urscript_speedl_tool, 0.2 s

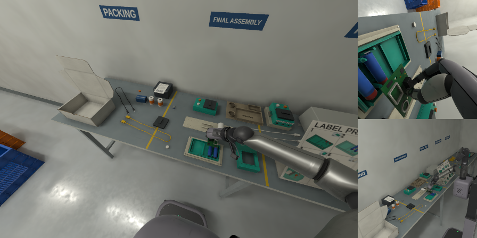R 168 546 330, 13 90 41, -96 0 30, 2, tips 12 28 104, 13 48 106, 6 37 53, -8 35 48. Base. Camera 622, 0 77 64, 100 0 0

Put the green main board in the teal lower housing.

speedl(in_tool([0.105, -0.041, -0.024, 0.02, 0.02, 0.02]), a=5)
rq_move(255)
set_thumb([0.000, 0.000, 0.000])
set_index([0.000, 0.000, 0.000])
set_middle([0.000, 0.000, 0.000])
set_ring([0.000, 0.000, 0.000])
set_base([0.000, 0.000, 0.00])
